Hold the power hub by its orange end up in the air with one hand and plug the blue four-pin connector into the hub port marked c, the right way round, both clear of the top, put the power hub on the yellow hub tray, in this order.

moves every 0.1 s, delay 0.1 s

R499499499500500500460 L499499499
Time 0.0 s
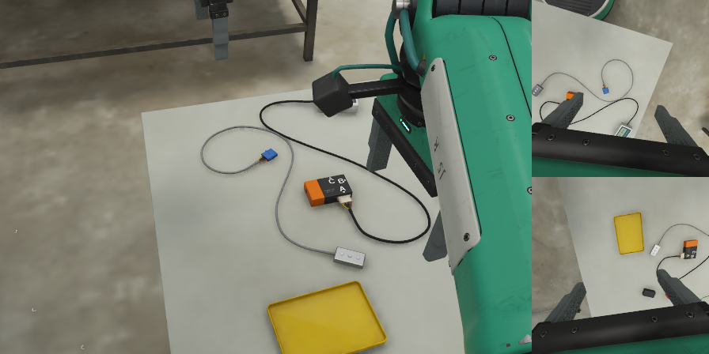C547 R533603337500600501468500595110e523563245 L478618437500600500469500595110e389576461

R496504504500504501460 L495499506
R492511512499511503471 L488499517
R488518520499519505500 L484499524
R486521525499525506500 L485499524
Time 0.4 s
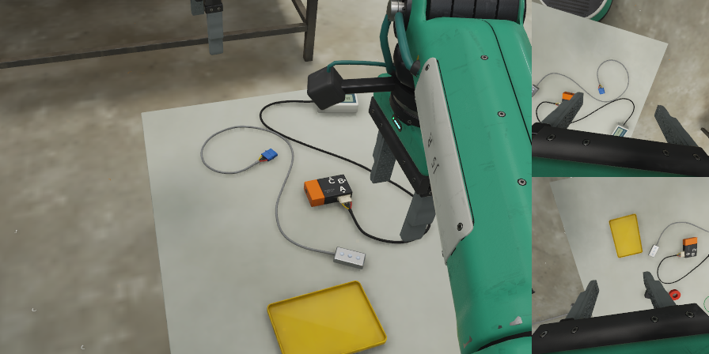C547 R530607342496600500484499599068e524565251 L474619443500600499469501595110e384580462

R486522526500528507500 L489498516
R486521525501530508500 L495498506
R486519523502531508500e501510515
R487519523503532508500e501509511
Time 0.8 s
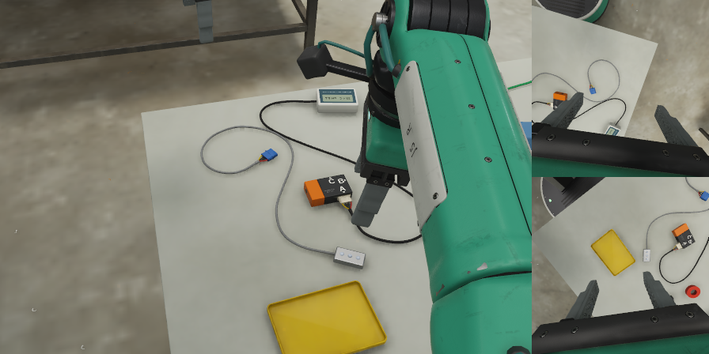C547 R525617354485599505528500596068e525569259 L471618448500600499469501595110e382582462

R488517523504532508500
R489517523505532507500
R489516522506532506500
R490516522507532506500
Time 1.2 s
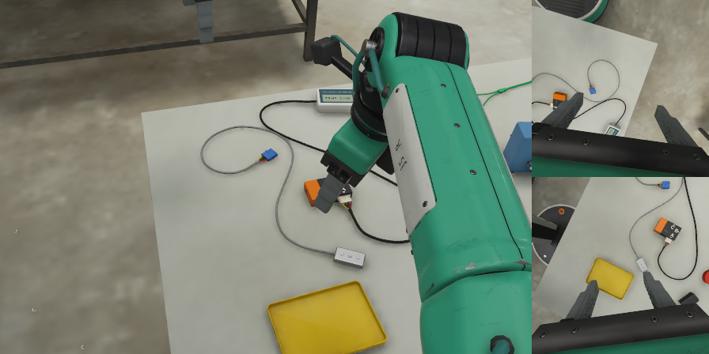C547 R520625365480596520569499573068e525573261 L471619448500600500469500595110e381582462

R491515521508532506500
R492515521508533505500e500501500
R492515521508533503500e498495502
R493514521509532502500e497492506
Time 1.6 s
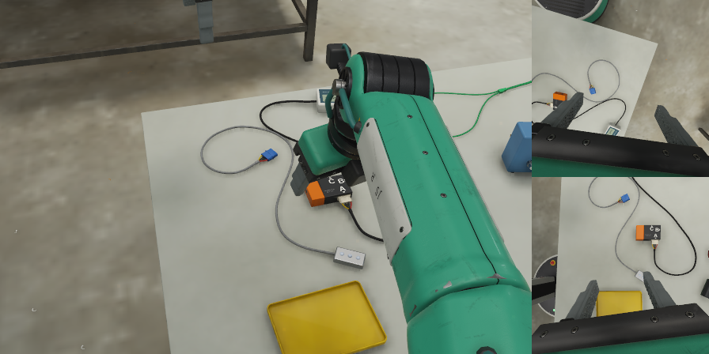C547 R517632375487591538595500532068e525573261 L471619448500600500469500595110e382582462

R494514521510532501500
R495514520510532500500
R494515520509533499500
R494514520509533499500
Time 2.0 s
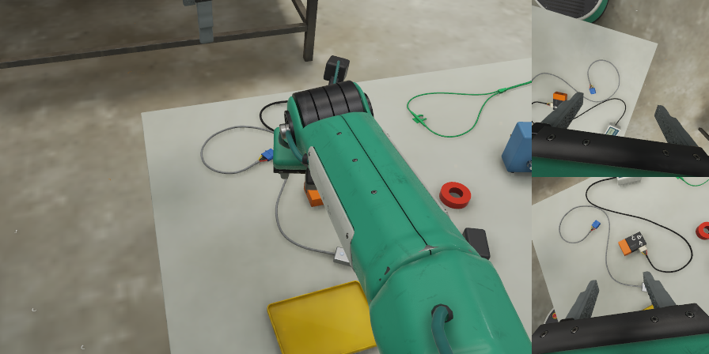C547 R515638384509585552599499484068e522566267 L471618448500600500469500595110e382582462

R495515520509532497500
R495515520509532496500
R495516520508533495500
R495516519507533494500
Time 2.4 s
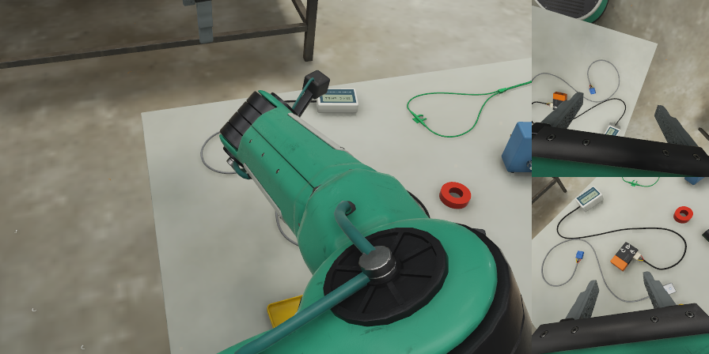C547 R513646394538578551580500441068e514563285 L471618448500600500469500595110e382582462

R495518519507532493500
R495521520506531492500e477533552
R498525518505530492500e480551549
R501530515504529493500e482563542
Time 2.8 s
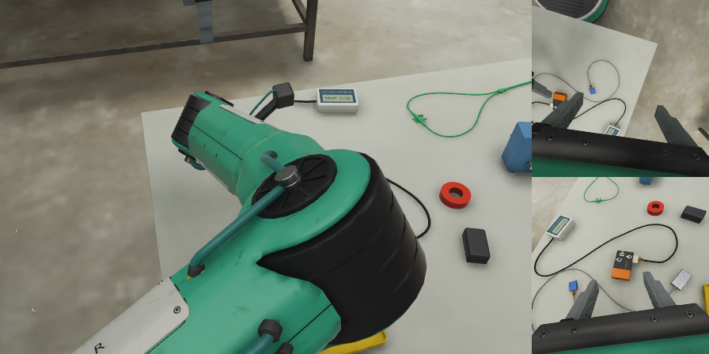C547 R512655403565569533546500411068e506576306 L471619448500600500469500595110e382582462

R505530509503522494500e486559529
R506527504501513496500e492549515
R506517500e497530506
R503507498500502499500e499513501
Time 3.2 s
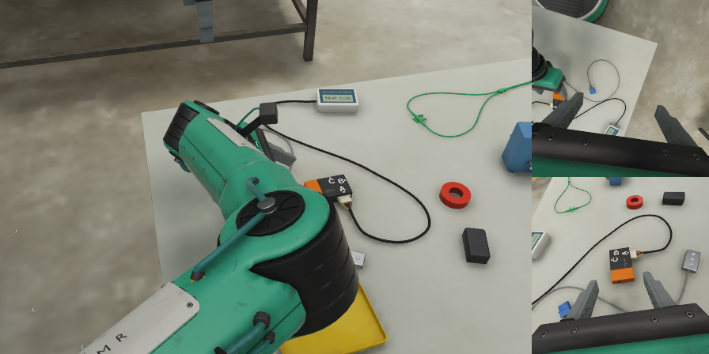C547 R515667406574565519525500403068e503596314 L471619448500600500469500595110e382582462

hold
hold
hold
hold
L500498498
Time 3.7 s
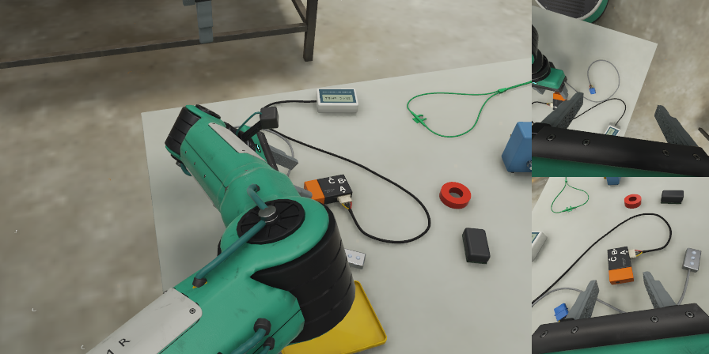C547 R515667406574564519525500403068e503597314 L471619448500600500469500595110e382582462

R500498497 L500497497
hold
hold
L499499498
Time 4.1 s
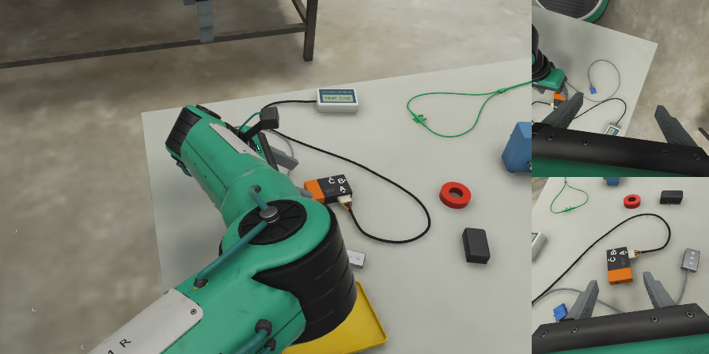C547 R515667405574564519525500403068e503596314 L471618447500600500469500595110e382582462

hold
R501502500
R509511502501500500500
R516519504
R516522504e500525498
R512518503e500527498
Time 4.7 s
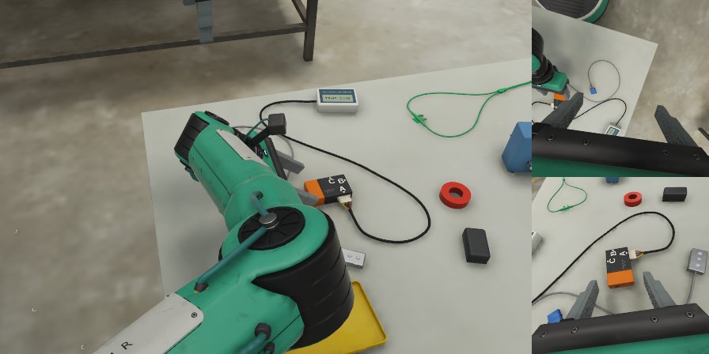C547 R520673407574564519524500403068e503603314 L471618447500600500469500595110e382582462

R506510501e500520498
Re499507500
hold
R500498498500499500460
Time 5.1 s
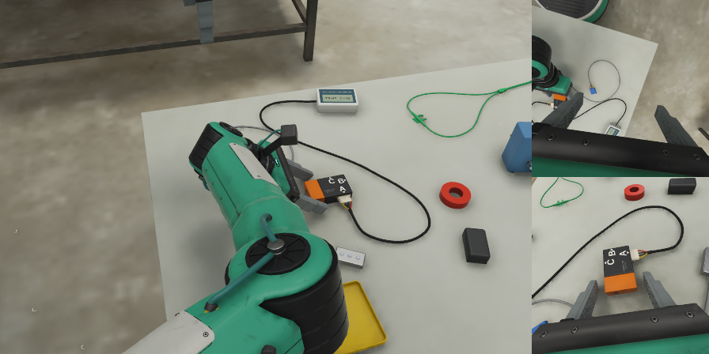C547 R522677407574564519524500403068e503607313 L471618447500600500469500595110e382582462

R500499498500499500460
R500499499500500500460
R499499499500500500460
R498499499500500500490
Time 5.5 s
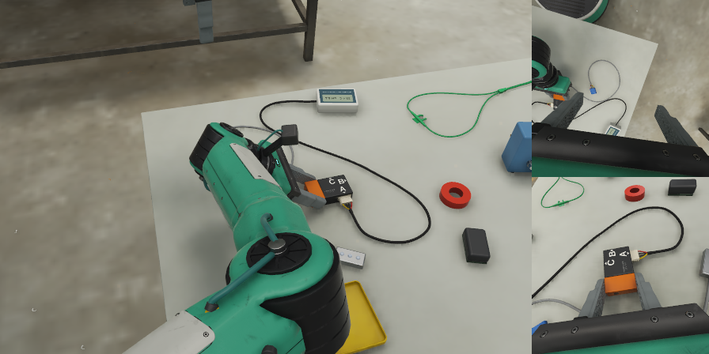C547 R523677407574564519525500403044e503607313 L471618447500600500469500595110e382582462

R499499499501500500490
R499499499501500500490
hold
hold
